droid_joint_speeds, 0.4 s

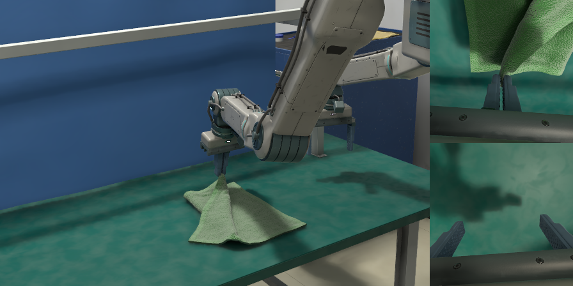R joints 52 -24 19 -15 -74 23, 691 63 90, 0 0 -100, 0 100 0, 110. L joints 26 12 64 7 -77 13, 675 380 65, 23 8 -97, -31 95 0, 4. Torso joints 887. Camera -844 649 671, 93 -16 -32, -18 -98 -4

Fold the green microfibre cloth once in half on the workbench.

[0.00, 0.00, 0.00, 0.00, 0.00, 0.00, 0.00, 0.05, -0.09, -0.23, -0.09, 0.19, 0.03, 0.95, 0.000]
